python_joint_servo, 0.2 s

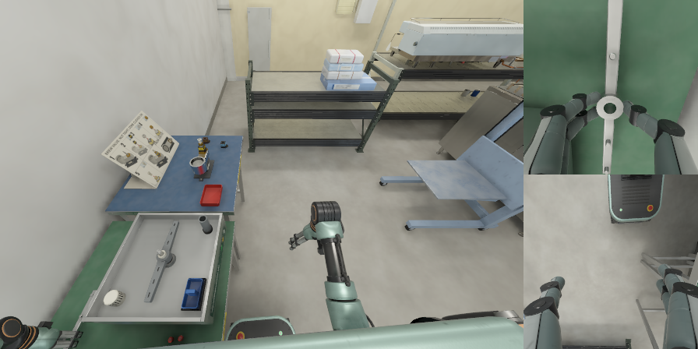R joints -3 -5 109 -6 -106 -92, 395 -213 954, 0 0 -100, 0 100 0, 126, tips 0 -75 146, 12 74 147, -12 74 147. L joints -30 56 58 77 -47 -128, 172 662 823, 0 0 -100, 3 100 0, 28, tips 0 23 145, 12 -22 146, -12 -21 146. Torso joints 900. Base. Camera 130 -3 1661, 68 -5 -74, -7 -100 0
right.servo_j([-0.052, -0.093, 1.906, -0.096, -1.854, -1.603])
right.gripper.move(0.126)
right.move_thumb(0.000, -0.075, 0.146)
right.move_index(0.012, 0.074, 0.147)
right.move_middle(-0.012, 0.074, 0.147)
left.servo_j([-0.517, 0.971, 1.015, 1.352, -0.827, -2.237])
left.gripper.move(0.028)
left.move_thumb(0.000, 0.023, 0.145)
left.move_index(0.012, -0.022, 0.146)
left.move_middle(-0.012, -0.021, 0.146)
torso.move(0.900)
base.move(0.000, 0.000, 0.000)

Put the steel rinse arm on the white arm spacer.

right.servo_j([-0.051, -0.092, 1.905, -0.095, -1.854, -1.602])
left.servo_j([-0.581, 1.105, 1.161, 1.406, -0.875, -2.096])
left.gripper.move(0.013)
left.move_thumb(0.000, 0.008, 0.139)
left.move_index(0.012, -0.009, 0.142)
left.move_middle(-0.012, -0.009, 0.142)
